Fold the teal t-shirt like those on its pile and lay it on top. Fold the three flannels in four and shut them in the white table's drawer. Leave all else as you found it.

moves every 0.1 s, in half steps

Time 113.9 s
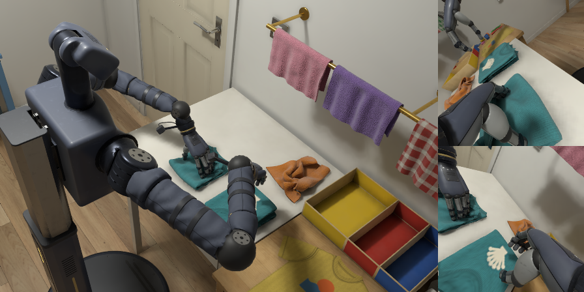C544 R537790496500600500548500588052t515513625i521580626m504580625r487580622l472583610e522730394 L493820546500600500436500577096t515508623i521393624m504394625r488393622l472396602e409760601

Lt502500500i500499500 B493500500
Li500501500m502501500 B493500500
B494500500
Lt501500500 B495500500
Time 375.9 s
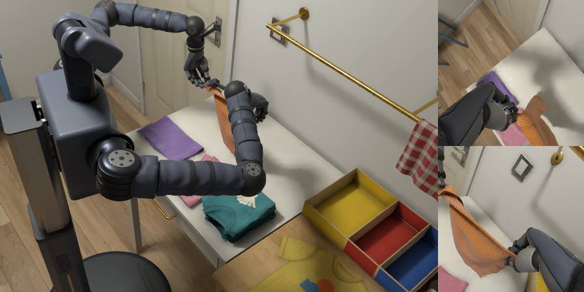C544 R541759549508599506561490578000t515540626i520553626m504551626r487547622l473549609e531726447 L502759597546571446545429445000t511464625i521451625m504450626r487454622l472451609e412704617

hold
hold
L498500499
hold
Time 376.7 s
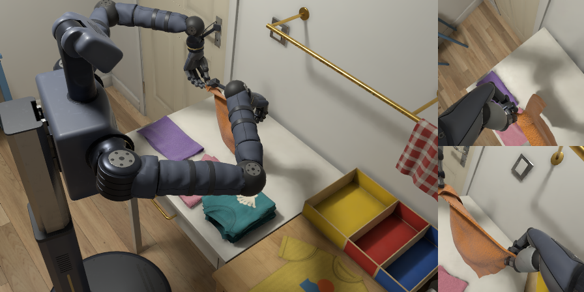C544 R542759549508600506561490578000t515540626i520553626m504551626r487547622l473549609e531726447 L502759597546571446545429445000t511464625i521451625m504450626r487454622l472451609e412704617

hold
hold
hold
hold
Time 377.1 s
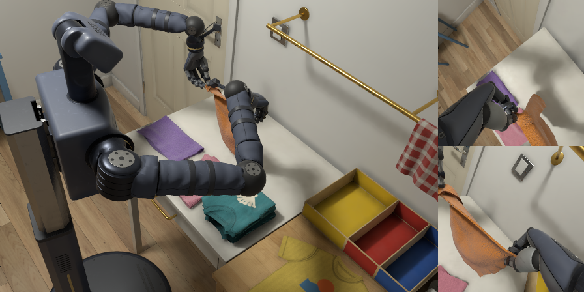C544 R542759549508600506561490578000t515540626i520553626m504551626r487547622l473549609e531726447 L502759597546571446545429445000t511464625i521451625m504450626r487454622l472451609e412704617

hold
hold
hold
hold
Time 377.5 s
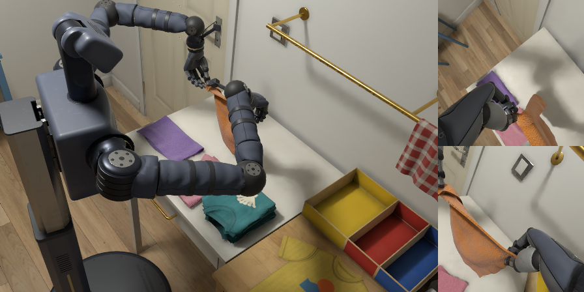C544 R542759549508600506561490578000t515540626i520553626m504551626r487547622l473549609e531726447 L502759597546571446545429445000t511464625i521451625m504450626r487454622l472451609e412704617

hold
hold
hold
hold
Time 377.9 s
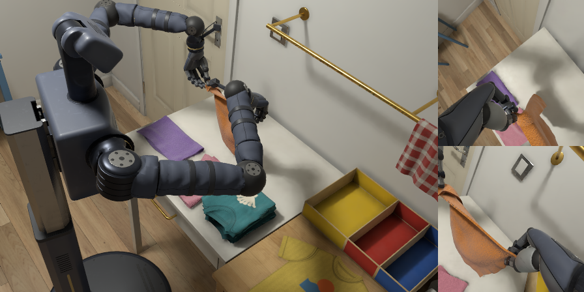C544 R542759549508600506561490578000t515540626i520553626m504551626r487547622l473549609e531726447 L502759597546571446545429445000t511464625i521451625m504450626r487454622l472451609e412704617

hold
hold
hold
hold
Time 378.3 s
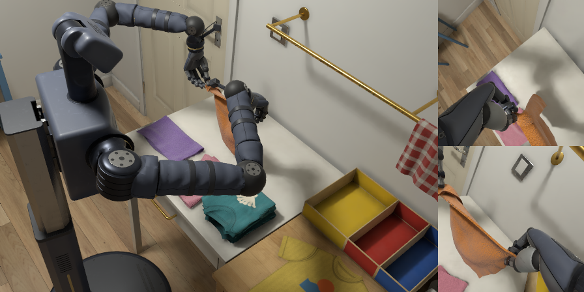C544 R542759549508600506561490578000t515540626i520553626m504551626r487547622l473549609e531726447 L502759597546571446545429445000t511464625i521451625m504450626r487454622l472451609e412704617

hold
hold
hold
hold
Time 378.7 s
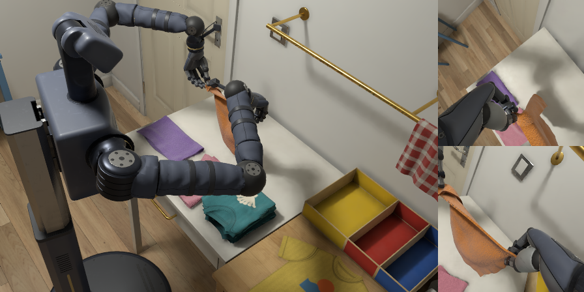C544 R542759549508600506561490578000t515540626i520553626m504551626r487547622l473549609e531726447 L502759597546571446545429445000t511464625i521451625m504450626r487454622l472451609e412704617

hold
hold
hold
hold
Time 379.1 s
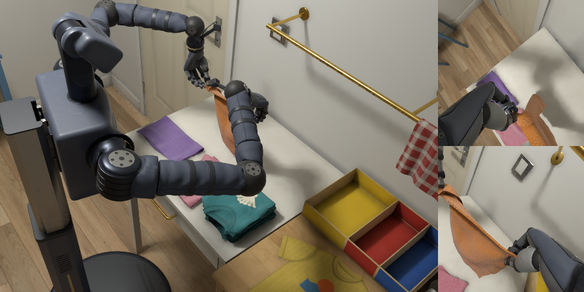C544 R542759549508600506561490578000t515540626i520553626m504551626r487547622l473549609e531726447 L502759597546571446545429445000t511464625i521451625m504450626r487454622l472451609e412704617

hold
hold
hold
R495486504497502498500 L505508493
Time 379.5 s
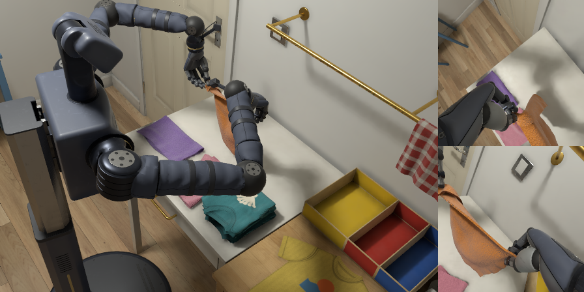C544 R542759549508600505562491578000t515540626i520553626m504551626r487547622l473549609e531726447 L502759596546571446545429445000t511464625i521451625m504450626r487454622l472451609e412704617

R489472509495502497500 L509518487497502501500
R487466513495502494500 L508524484
R488468511492502494500 L508524484498502499500
R487468513492502494500 L511522483
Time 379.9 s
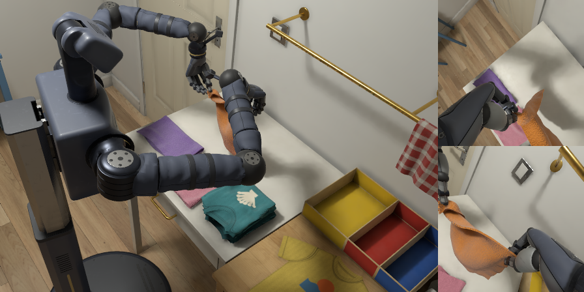C544 R539752551512599500563492578000t514540626i520553626m504551626r487547622l473549609e531721452 L505764593545570444544428446000t511464625i521451625m504450626r487454622l472451609e415705616

R488466511493502495500 L510522482498504499500
R488466511493502495500 L510522482
R488468511492502494500 L510522485498502499500
R487468513492502494500 L508524484498502499500
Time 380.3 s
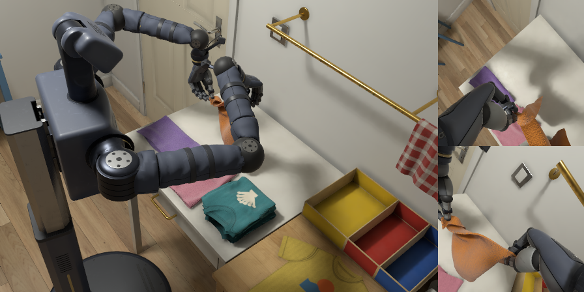C544 R536745554516599495563494577000t514540626i520553626m504551626r487547622l473549609e530715459 L507769589544569443542428445000t511464625i521451625m504450626r487454622l472451609e418707616

R487468513493502495500 L508522484498502499500
R488466511495502494500 L508522484498502499500
R487468508493502493500 L511522483498502499500
R488468511492502494500 L511522483498504499500
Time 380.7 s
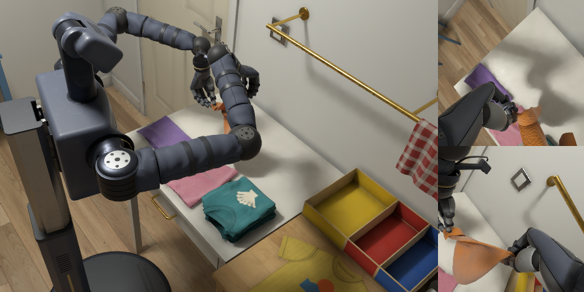C544 R534738556520597489564495576000t514540626i520553626m504551626r487547622l473549609e528710465 L509774586543568441541427446000t512464625i521451625m504450626r487454622l472451609e421709615

R488468511493502495500 L508522484
R488468511493504495500 L508524484498502499500
R488468511493504495500e485466526 L511522483e515502496
R488468511493502495500 L510522482498502499500
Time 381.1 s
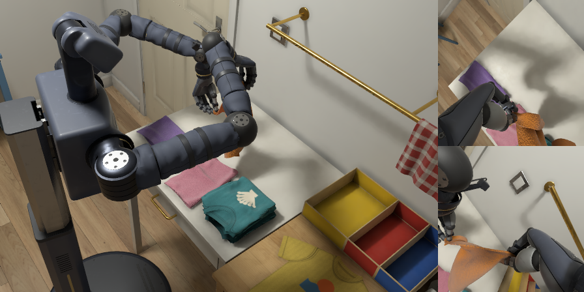C544 R532732558522596484566497575000t514540626i520553626m504551626r487547622l473549609e525704470 L511779583543567440539426446000t512464625i521451625m504450626r487454622l472451609e424711615

R489468509493502495500 L508522484
R492480504495502497500 L504516491500502500500t507468486
R496490502
hold
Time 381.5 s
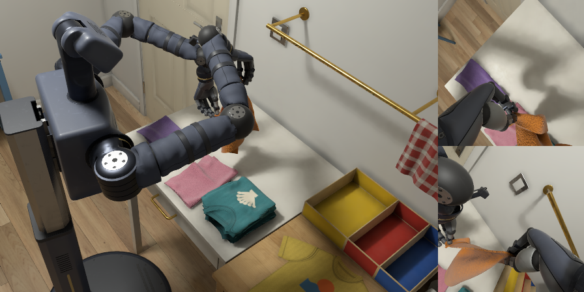C544 R530728559525595481567498575000t515540625i520553626m504551626r487547622l473549609e522700474 L513781580543566438538425446000t512464625i521451625m504450626r487454622l472451609e426712614

R501494498
hold
hold
L495506504t507469487r500499500
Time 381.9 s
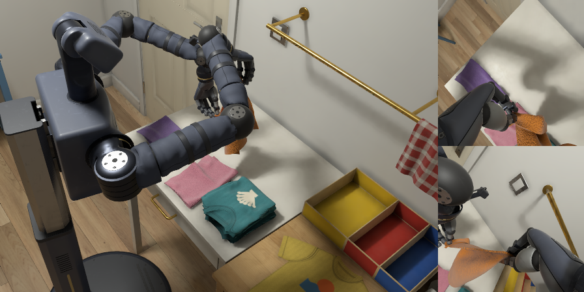C544 R530728559525595481567498575000t515540625i520553626m504551626r487547622l473549609e522700474 L513781580543566438538425446000t512464625i521451625m504450626r487454622l472451609e426712614

L494508505t505481493i499505498m500500498r499491501l497492502
L494508505t504506499i500484501m499485500r498478502l497480503
L493508507503500502500t503524500i500472501m500475499r499471501l500468500
L492506509t503526499i499469499m500473498r500475499l502475498
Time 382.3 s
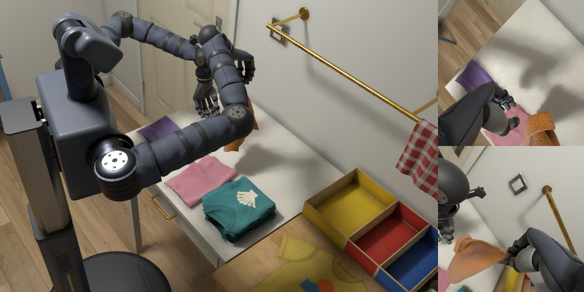C544 R530728559525595481567498574000t515540625i520553626m504551626r487547622l473549609e522700474 L511783582542567439538426445033t515478625i521430627m504429626r486428624l470425611e425712614

L494502508503502499500t501518500m500483499r502486498
L493502507508510488500t500506500i500492499m500492500r502492498l502494499
L492502509513516477500
L490500510515518474500r500498500
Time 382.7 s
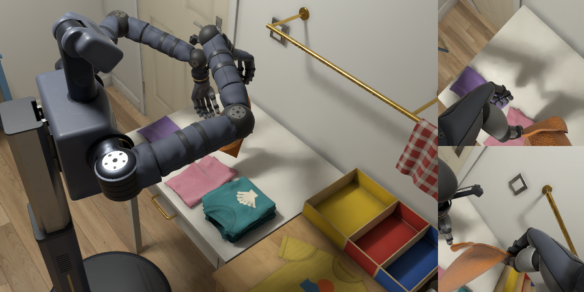C544 R530728559525595481567498575000t515540625i520553626m504551626r487547622l473549609e522700474 L510783584544567440526427437057t515489625i521417625m504417626r488417621l472415610e421713615

L489500509516518472500
L488502511515518471500
L488502511515518471500
L488502514516518472500
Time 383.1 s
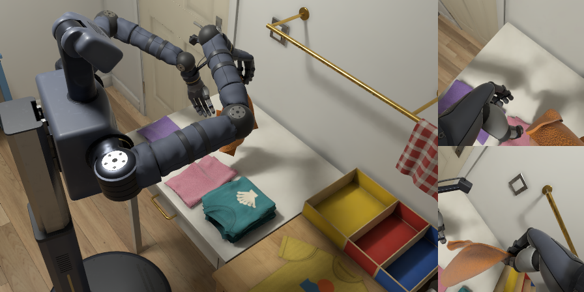C544 R530728559525595481567498575000t515540625i520553626m504551626r487547622l473549609e522700474 L508783586550564441501432427057t515489625i521417625m504417626r487416622l472415610e411714617

L485502514516518472500
L484502516515520474500
L484500516514520473500
L483502518515518471500e452504499
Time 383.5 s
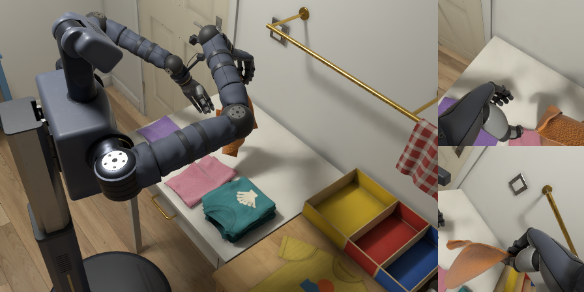C544 R530728559525595481567498575000t515540625i520553626m504551626r487547622l473549609e522700474 L505784590554560441477443421057t515489625i521417625m504417626r487416622l472415610e400716618

R500500500 L483502518516518472500e455500498
L484502520516518472500
L484502520515518471500
L481500521515518471500
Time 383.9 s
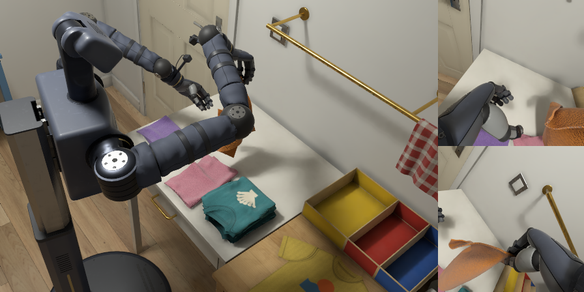C544 R530728559525595481567498575000t515540625i520553626m504551626r487547622l473549609e522700474 L501784594558555440455460420057t515489625i521417625m504417626r487416622l472415610e391717617

L479502524516518472500
L480502525516518472500
L480500525514518473500
L483500518510514478500
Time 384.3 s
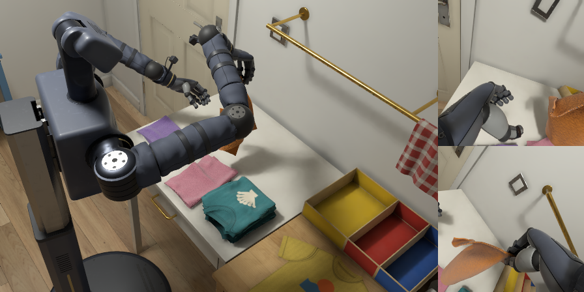C544 R530728559525595481567498575000t515540625i520553626m504551626r487547622l473549609e522700474 L497784599560550438438480424057t515489625i521417625m504417626r487416622l472415610e383720615

L485502514507510486500
L489502512508508488500
L491498513508508488500
L489502512506510487500
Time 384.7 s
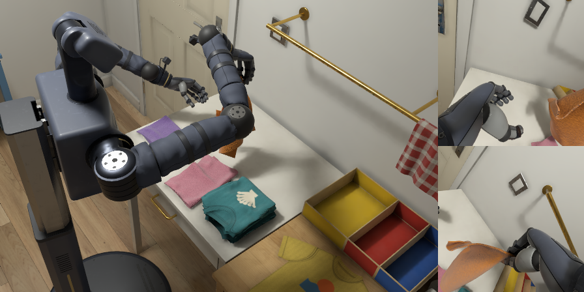C544 R530728559525595481567498575000t515540625i520553626m504551626r487547622l473549609e522700474 L495784601560549437433489427057t515489625i521417625m504417626r487416622l472415610e378724614

L489500517508510484500
L485502519510510482500
L486500517507508486500
L494498508503504492500
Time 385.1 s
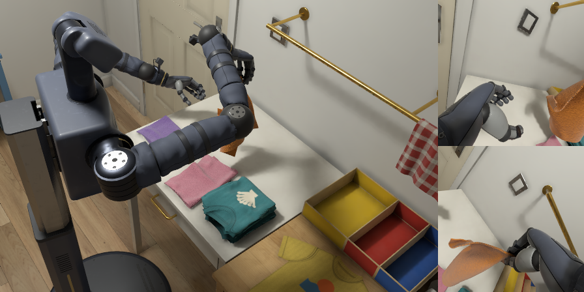C544 R530728559525595481567498575000t515540625i520553626m504551626r487547622l473549609e522700474 L492784605561546435427502432057t515489625i521417625m504417626r487416622l472415610e374729611

hold
hold
hold
hold
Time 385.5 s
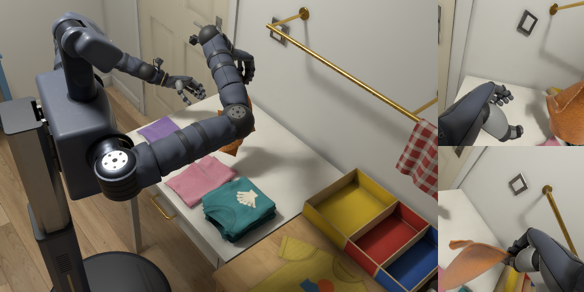C544 R530728559525595481567498575000t515540625i520553626m504551626r487547622l473549609e522700474 L492784605561545435426502432057t515489625i521417625m504417626r487416622l472415610e374729611

hold
hold
hold
hold
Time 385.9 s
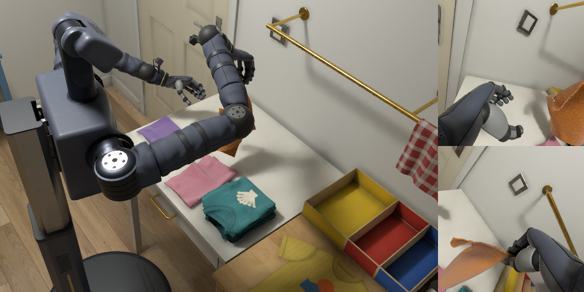C544 R530728559525595481567498575000t515540625i520553626m504551626r487547622l473549609e522700474 L492784605561545435426502432057t515489625i521417625m504417626r487416622l472415610e374729611

hold
hold
hold
hold
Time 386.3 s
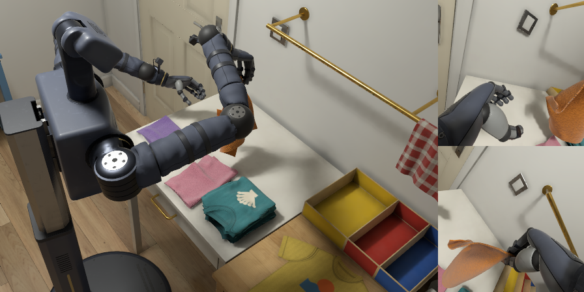C544 R530728559525595481567498575000t515540625i520553626m504551626r487547622l473549609e522700474 L492784605561545435426502432057t515489625i521417625m504417626r487416622l472415610e374729611

hold
hold
hold
hold
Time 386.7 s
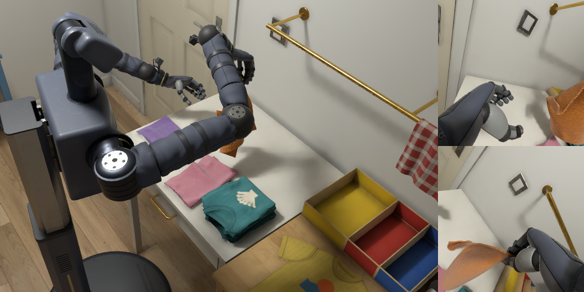C544 R530728559525595481567498575000t515540625i520553626m504551626r487547622l473549609e522700474 L492784605561545435426502432057t515489625i521417625m504417626r487416622l472415610e374729611

hold
hold
hold
hold
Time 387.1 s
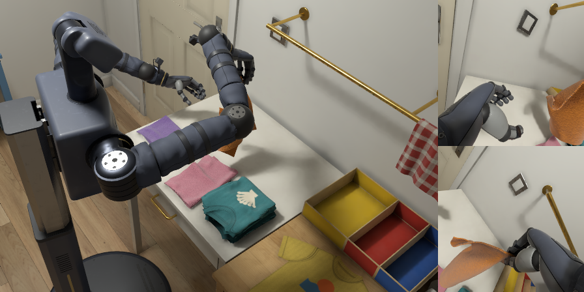C544 R530728559525595481567498575000t515540625i520553626m504551626r487547622l473549609e522700474 L492784605561545435426502432057t515489625i521417625m504417626r487416622l472415610e374729611

hold
hold
hold
hold
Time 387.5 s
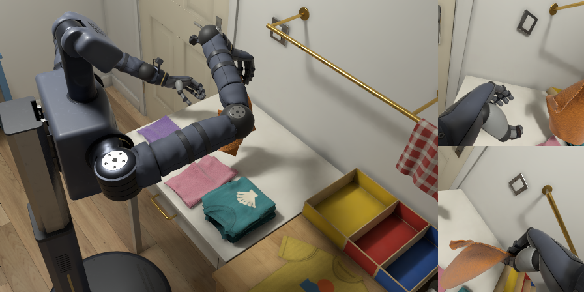C544 R530728559525595481567498575000t515540625i520553626m504551626r487547622l473549609e522700474 L492784605561545435426502432057t515489625i521417625m504417626r487416622l472415610e374729611

hold
hold
hold
hold
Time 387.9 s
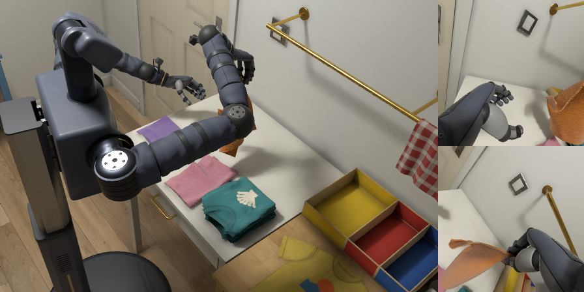C544 R530728559525595481567498575000t515540625i520553626m504551626r487547622l473549609e522700474 L492784605561545435426502432057t515489625i521417625m504417626r487416622l472415610e374729611

hold
hold
hold
hold
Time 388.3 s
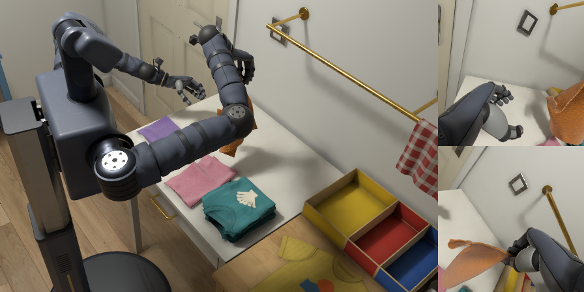C544 R530728559525595481567498575000t515540625i520553626m504551626r487547622l473549609e522700474 L492784605561545435426502432057t515489625i521417625m504417626r487416622l472415610e374729611

hold
hold
hold
hold
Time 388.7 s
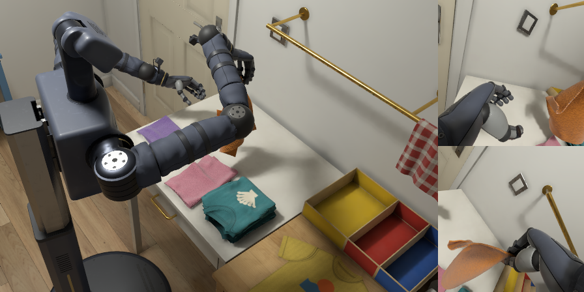C544 R530728559525595481567498575000t515540625i520553626m504551626r487547622l473549609e522700474 L492784605561545435426502432057t515489625i521417625m504417626r487416622l472415610e374729611

hold
hold
hold
hold
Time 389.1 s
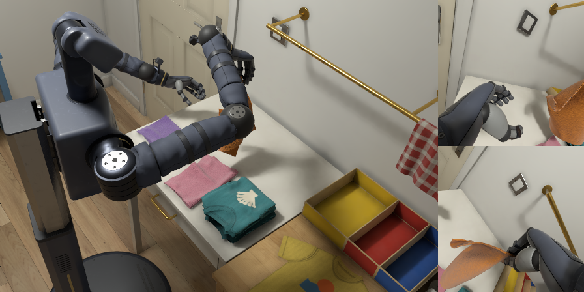C544 R530728559525595481567498575000t515540625i520553626m504551626r487547622l473549609e522700474 L492784605561545435426502432057t515489625i521417625m504417626r487416622l472415610e374729611

hold
hold
hold
hold
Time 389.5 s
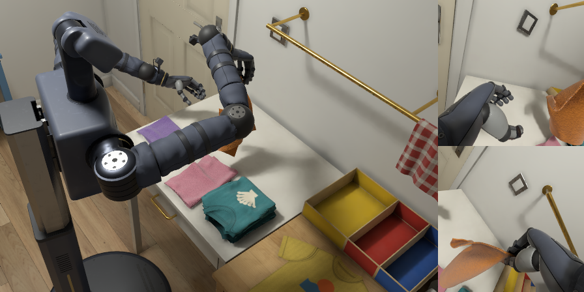C544 R530728559525595481567498575000t515540625i520553626m504551626r487547622l473549609e522700474 L492784605561545435427502432057t515489625i521417625m504417626r487416622l472415610e374729611

hold
hold
hold
hold
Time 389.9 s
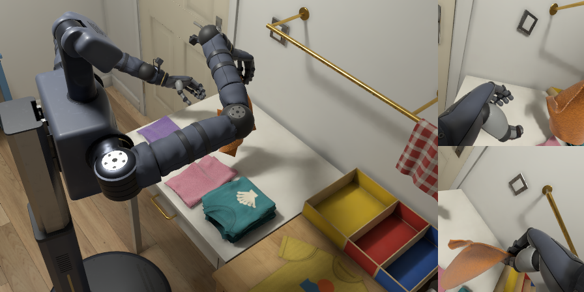C544 R530728559525595481567498575000t515540625i520553626m504551626r487547622l473549609e522700474 L492784605561545435426502432057t515489625i521417625m504417626r487416622l472415610e374729611

hold
hold
hold
hold
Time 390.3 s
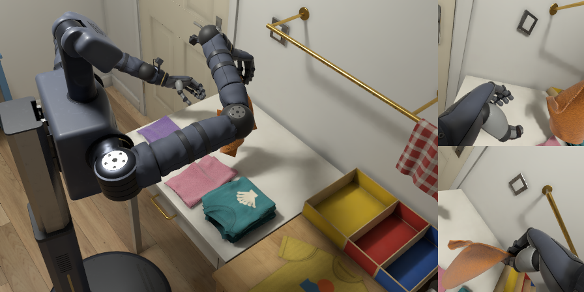C544 R530728559525595481567498575000t515540625i520553626m504551626r487547622l473549609e522700474 L492784605561545435427502432057t515489625i521417625m504417626r487416622l472415610e374729611

hold
hold
hold
hold
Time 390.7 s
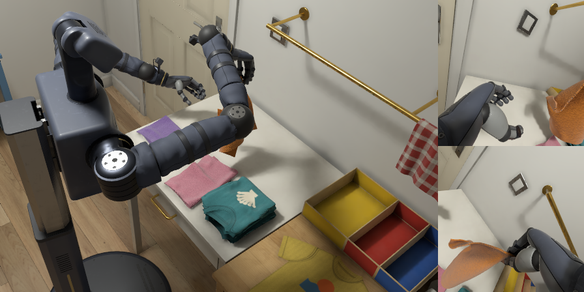C544 R530728559525595481567498575000t515540625i520553626m504551626r487547622l473549609e522700474 L492784605561545435426502432057t515489625i521417625m504417626r487416622l472415610e374729611

hold
hold
hold
hold
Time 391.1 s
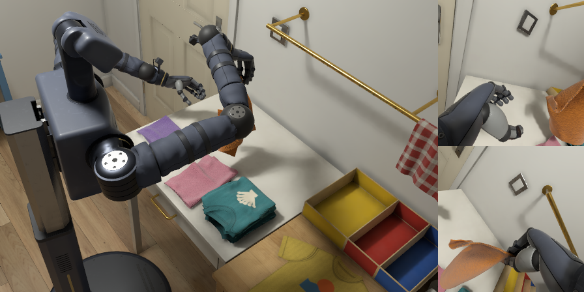C544 R530728559525595481567498575000t515540625i520553626m504551626r487547622l473549609e522700474 L492784605561545435426502432057t515489625i521417625m504417626r487416622l472415610e374729611

hold
hold
hold
hold
